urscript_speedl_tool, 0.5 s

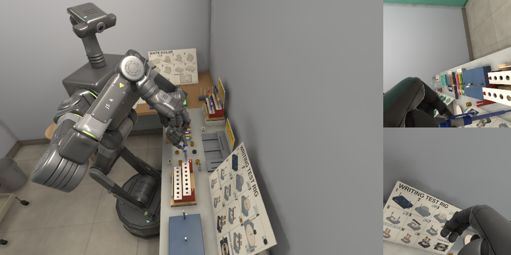R -77 441 501, 0 100 0, 97 0 -25, 43, tips 15 18 124, 24 76 126, 6 76 126, -10 40 66, -21 39 59. L -64 669 619, 58 66 -48, 63 1 77, 1, tips 15 -36 124, 16 -59 125, 7 -45 62, -10 -43 56, -22 -42 51. Base. Camera 928, -3 67 74, 100 4 0

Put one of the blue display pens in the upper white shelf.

speedl(in_tool([0.000, -0.001, 0.000, 0.00, 0.00, 0.00]), a=5) # right
rq_move(141) # right
set_thumb([0.000, 0.000, 0.000]) # right
set_index([0.000, 0.000, 0.000]) # right
set_middle([0.000, 0.000, 0.000]) # right
set_ring([0.000, 0.000, 0.000]) # right
set_little([0.000, 0.000, 0.000]) # right
speedl(in_tool([0.020, -0.004, 0.018, 0.00, -0.02, 0.01]), a=5) # left
rq_move(255) # left
set_thumb([0.000, 0.000, 0.000]) # left
set_index([0.000, 0.000, 0.000]) # left
set_middle([0.000, 0.000, 0.000]) # left
set_ring([0.000, 0.000, 0.000]) # left
set_little([0.000, 0.000, 0.000]) # left
set_base([0.000, 0.000, 0.000])
